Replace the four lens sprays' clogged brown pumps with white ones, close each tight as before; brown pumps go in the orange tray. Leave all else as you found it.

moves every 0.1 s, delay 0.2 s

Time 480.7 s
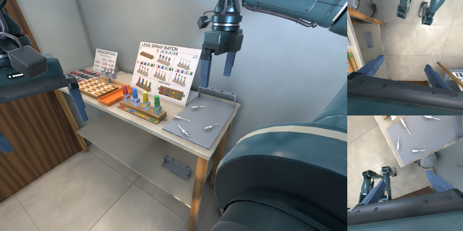C535 R535546356500600500572500570110e594508313 L446550304501600500428501431110e411505237 E455535

hold
R500498500 L500498500
R500493500e500493500 L500493500e500493500
R500486500e500485500 L500486500e500485500
R500480500e500480500 L500480500e500480500
R500475500e499477500 L500475500e501478500
R500475500e499477500 L500475500e501478500
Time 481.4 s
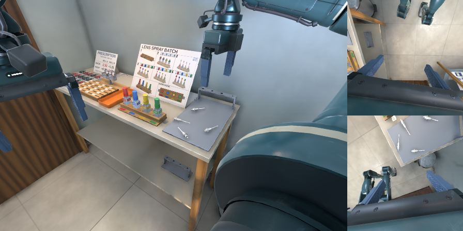C535 R535545356500600500572500570110e594509313 L446549304501600500428501431110e411506237 E455535

R500477500e500478500 L500477500e501478500
R500480500e500480500 L500480500e500480500
R500480500e500480500 L500480500e500480500
R500481500e500480500 L500481500e500480500
R500480500e500480500 L500480500e500480500
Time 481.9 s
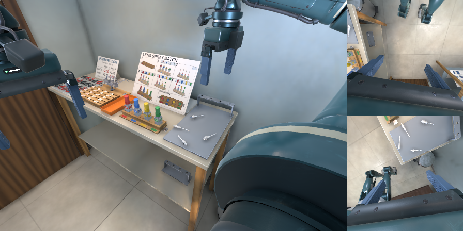C535 R535544356500600500572500570110e594507313 L446548304501600500428501431110e411505237 E455535

R500480500e500480500 L500479500e500480500
R500481500e500481500 L500481500e500481500
R500481500e500481500 L500482500e500481500
R500483500e501482500 L500484500e499482500
R500488500e502484501 L500487500e498483500
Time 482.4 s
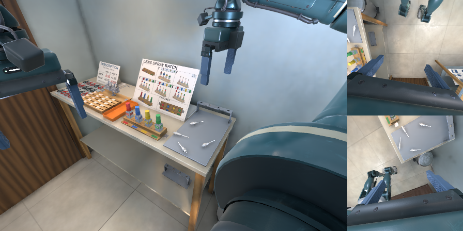C535 R535544356500600500572500570110e594508313 L446548304501600500428501431110e411506237 E455535

R500495500
hold
hold
hold
hold
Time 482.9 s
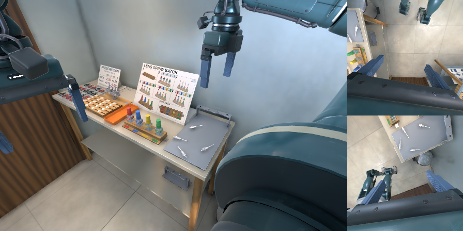C535 R535546356500600500572500570110e594508313 L446550304501600500428501431110e411505237 E455535

hold
B502501497
B506504490
L500500500 B511508482
B516511475
B521514468
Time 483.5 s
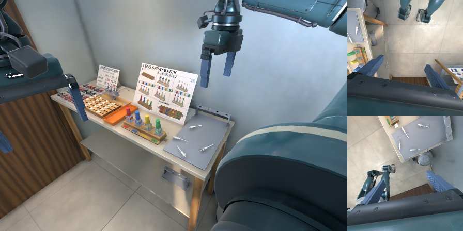C535 R535546356499600500572500570110e594508312 L446550304501600500428500431110e410505238 E455535

B525517461
B529519454
B533521449
B537523443
B540525437
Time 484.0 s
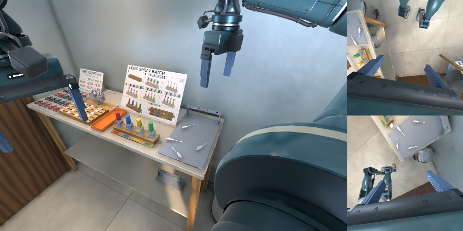C535 R535545356499600500572500570110e594508312 L446550304501600500428501431110e409505240 E455535

B543527433
B546529429
B549530425
B550530423
B551531421
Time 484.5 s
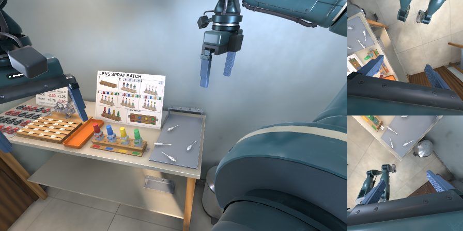C535 R535545356499600500572500570110e594508311 L446550304501600500428500431110e408505241 E455535

B553532418
B553532419
B554532418
B553532419
B552532420
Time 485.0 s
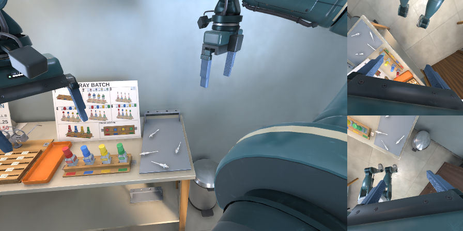C535 R535545356499600500572500570110e594508311 L446550304501600500428501431110e408505241 E455535

B550531422
B549530425
B546528430
B544527432
B540525438
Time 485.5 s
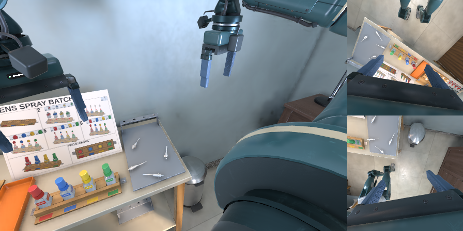C535 R535545356499600500572500570110e594508311 L446550304501600500428501431110e408505241 E455535

B537523442
B532520449
B528518455
B524516462
B520514469
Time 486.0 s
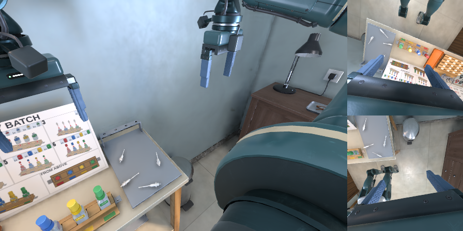C535 R535545356499600500572500570110e594508312 L446550304501600500428501431110e410505239 E455535

B515511476
B511508483
B506504490
hold
hold
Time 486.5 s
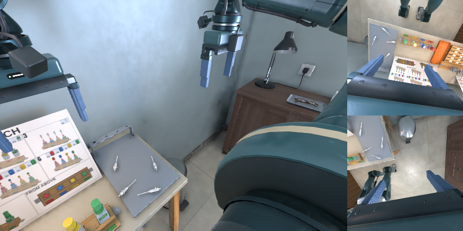C535 R535545356500600500572500570110e594508313 L446550304501600500428501431110e411505238 E455535

hold
hold
hold
hold
hold
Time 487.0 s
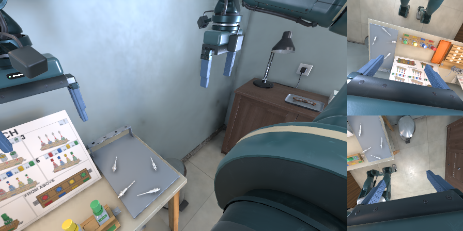C535 R535545356500600500572500570110e594508313 L446550304501600500428501431110e411505237 E455535

E505501
E525503
E557507
E590510
E614513
E622514
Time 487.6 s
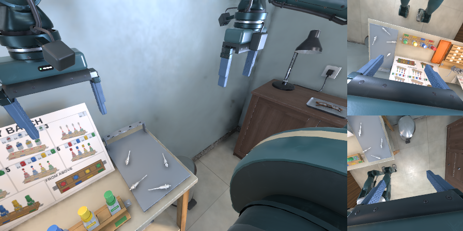C537 R568545344500600500587500548110e614507286 L468549316501600500412501452110e417505261 E471537

E612513
E587510
E552506
hold
hold
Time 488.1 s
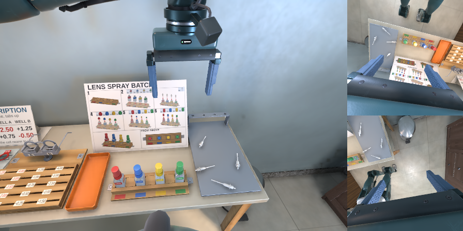C540 R617543299500600500600500501110e629506227 L516548322501600499400501500110e444503299 E499540

hold
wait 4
L501501500
L503502499499500498500
L506504498499500496500
L509506497498500494500e497503502
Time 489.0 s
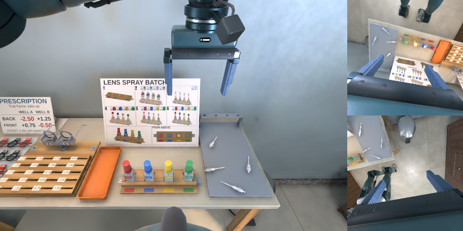C540 R618543297500600500600500499110e629506224 L518548322502600499400502501110e446504300 E500540

L512507496497500492500e496504502
L516508494496500490500e495506503
L518509492496500488500e494508504
L521510491495500486500e493509504
L523509490494499485500e493510504
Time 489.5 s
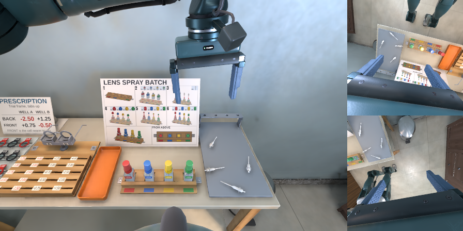C540 R618543297500600500600500499110e629506224 L525552319516599494401516501110e443507301 E500540

L524507489493498483500e492512505
L526505487491497482500e491513505
L527502487490496481500e491514505
L527500487490494479500e489515505
L527497487489493478500e488517505
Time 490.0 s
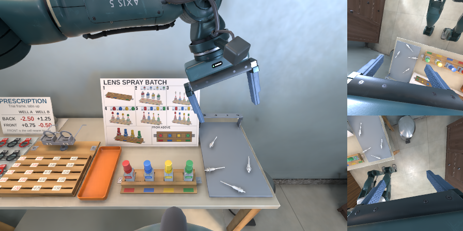C540 R618543297500600500600500499110e629506224 L540555312549585481413548491110e439513304 E500540

L525493488487492478500e488518504
L523489491486490477500e488520504
L520486495485488477500e487519503
L516484498484487477500e486519502
L512484503483485478500e487522502
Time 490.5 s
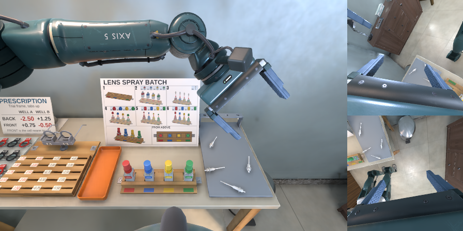C540 R618543297500600500600500499110e629506224 L553551307583551476444573462110e433523306 E500540

L508483508482483479500e486521501
L503484513482481479500
L497488518481480481500
L491492522481479482500
L485496526480478483500e487524498
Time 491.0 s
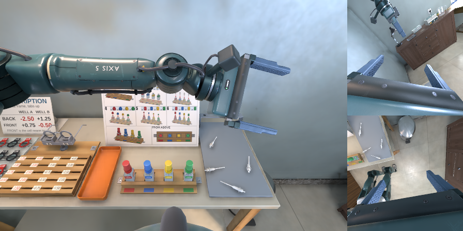C540 R618543297500600500600500499110e629506224 L556542312600509497492566426110e426534307 E500540

L480502528480477485500e487523497
L475509529480476487500e486523495
L470515528480476489500e488521495
L466519526481475492500e488520494
L462527523481475494500e489520493
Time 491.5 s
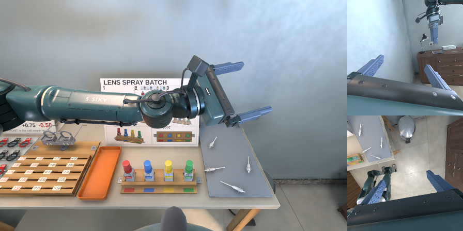C540 R618544297500600500600500499110e629507224 L545545326592490537538534414110e418547304 E500540

L460528519482475495500e489514494
L458532514483476497500e490516493
L457534510484477498500e490517492
L456534505484478500500
L456535501485479501500
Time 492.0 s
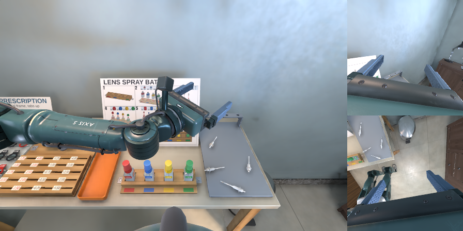C540 R618543297500600500600500499110e629506224 L523560336565503576576501435110e412556300 E500540

L458533497487480502500
L459530493488481504500
L462527490489483504500
L464524489490485504500
L467521488491486505500
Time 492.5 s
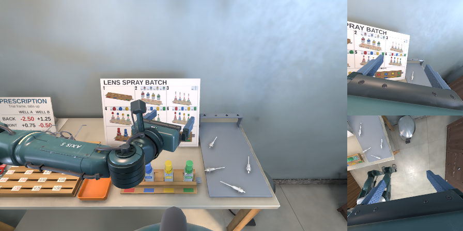C540 R618543297500600500600500499110e629506224 L500578335532527591595491470110e407563295 E500540

L471518487492488505500
L475515488493490504500
L478512489494491504500
L482509491495493503500
L487506493497495502500
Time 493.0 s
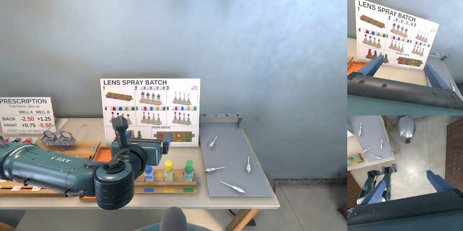C540 R618543297500600500600500499110e629506224 L483589328508544590600496493110e404567292 E500540

L491504495498496502500
L495503497
hold
hold
hold
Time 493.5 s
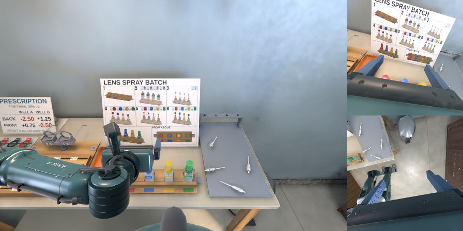C540 R618543297500600500600500499110e629506224 L477592325500548588600500501110e403568291 E500540

hold
R498501502501502502500
R495503504502504505500
R492506506503507508500
R488507509505510510500e503508498
R484507511505512514500e503508497
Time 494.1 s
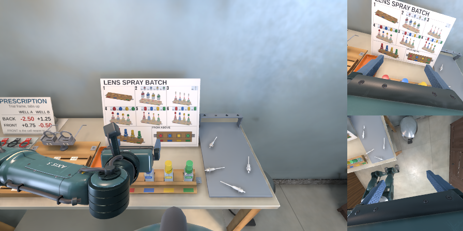C540 R616545298493600503599507493110e630508224 L477592325500548588600500501110e403568291 E500540

R481506514505515517500e505512498
R477505517505518521500e507516499
R473503520504521525500
R471499522502523528500
R469494524499524532500
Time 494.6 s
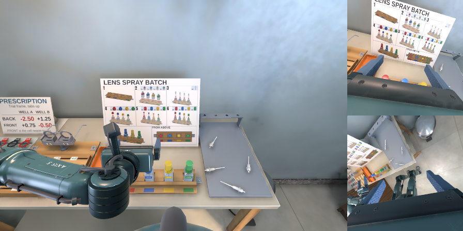C540 R604548307462591519584542466110e633516224 L477592325500548588600500501110e403568291 E500540

R469489526496525535500e507524505
R469484529493526539500e507527507
R471479530489525542500e505524510
R473474531484523545500e504523513
R477472532480521547500e504524514
